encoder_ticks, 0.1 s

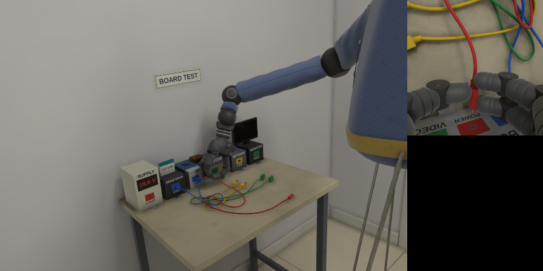R joints 50 48 -69 86 -61 -5 43, 770 -267 44, 8 41 -91, 28 86 42, 4, tips 0 -16 159, 15 8 160, -15 13 160. Torso joints 915. Base. Camera 53 648 585, 60 -74 -29, -79 -60 -10
2615,2595,1265,3024,1353,1987,2538,4,0,-16,159,15,8,160,-15,13,160,915,0,0,2048

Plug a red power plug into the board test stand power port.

2616,2594,1265,3020,1353,1988,2537,0,0,-12,157,15,5,159,-15,10,159,915,0,0,2048
